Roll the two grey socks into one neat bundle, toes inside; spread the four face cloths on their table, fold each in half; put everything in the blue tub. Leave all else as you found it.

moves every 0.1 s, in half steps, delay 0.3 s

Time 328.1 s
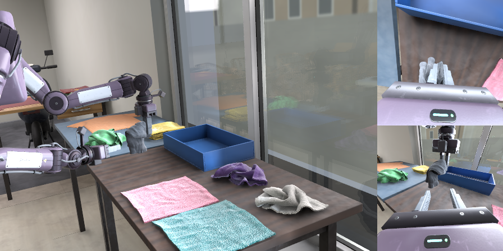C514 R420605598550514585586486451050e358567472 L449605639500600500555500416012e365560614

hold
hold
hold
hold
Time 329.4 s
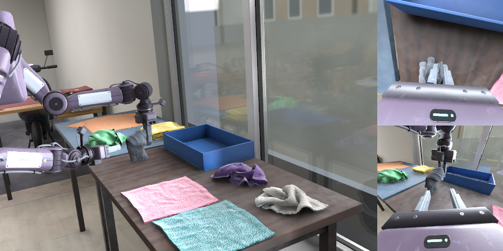C514 R420605598550514585586486451050e358567472 L448615641500600500552500415012e363560617

L484520525
L482520529
L483518530500502497500
L483518530
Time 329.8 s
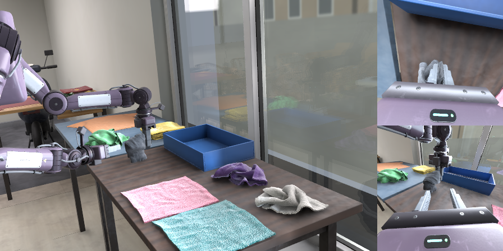C514 R420605598550514585586486451050e358567472 L446621646499600500551500414012e362560620

L484518528500502500500
L484516525500504500500
L484516525
L485516524500502500500
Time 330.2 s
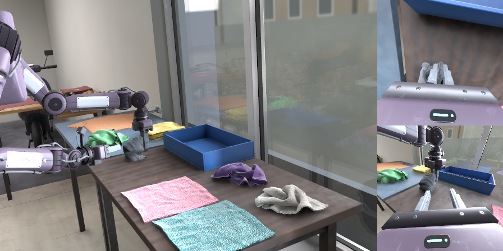C514 R419605598550514585586486451050e358567472 L442625653500600500550500413012e360561623

L486512522
L488510521
L489510519500502500500
L489510519
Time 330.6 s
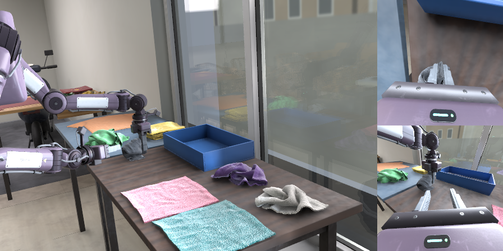C514 R419605598550514585586486451050e358567472 L439629659500600500549500413012e358560626

L488508516
L489506515
L492504511
L495502506
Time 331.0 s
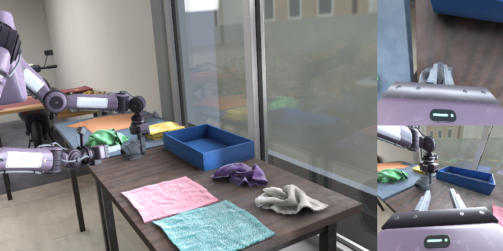C514 R419605598550514585586486451050e358567472 L437632663500600500548500413012e358559629

L496500502
hold
hold
hold
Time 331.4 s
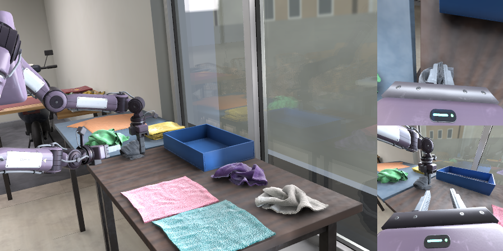C514 R419605598550514585586486451050e358567472 L436633666500600500548500413012e357559631

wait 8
L501498496502500501510
L502498494502500501518
L502498494503502500500
L500498493504502501534
L499498494503500502500
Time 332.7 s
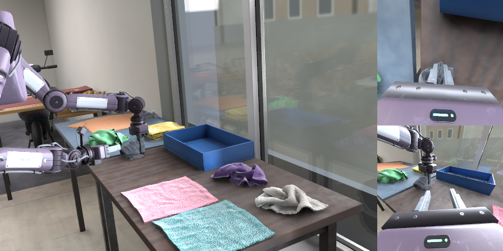C514 R419605598550514585586486451050e358567472 L436633665499600501549501413012e357559631

L501498496503500502536
L502496497
L501496496503500502522
L500496497
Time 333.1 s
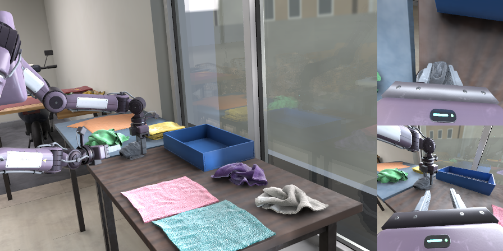C514 R419605598550514585586486451050e358567472 L436633664498600503548503413046e357559630

L501496498504500501505
L506494502503500500500
L511490505500500500504
L519486509498500499500e525480503
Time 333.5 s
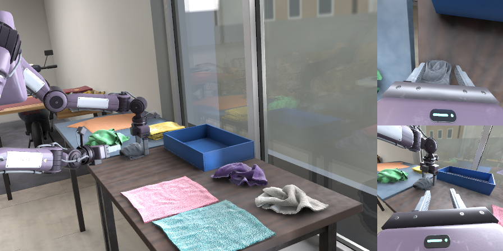C514 R419605598550514585586486451050e358567472 L437633664497600505548506413080e358559630

L525482510498500499504e529476504
L520480510
L515478506498500499497
L507476500
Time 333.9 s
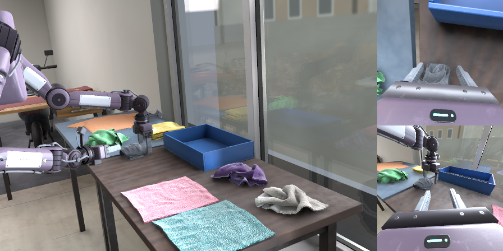C514 R419605598550514585586486451050e358567472 L441631666497600505548506413088e361556631

L498474496498502499493
L495470494497502498500
L491468491497502498489
L491466489498502499500
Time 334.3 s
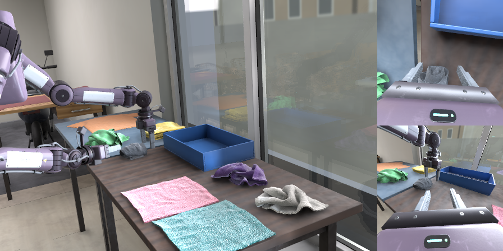C514 R420605598550514585586486451050e358567472 L444626667498600504548505412087e364553632

L491464486498502499497
L486460482498502499500
L482456480497502500496
L478454476497502500500
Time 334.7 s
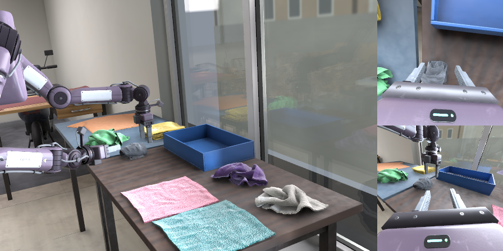C514 R419605598550514585586486451050e358567472 L442619665499600502547502412073e362556630

L476456475498502499500
L483474485
hold
hold
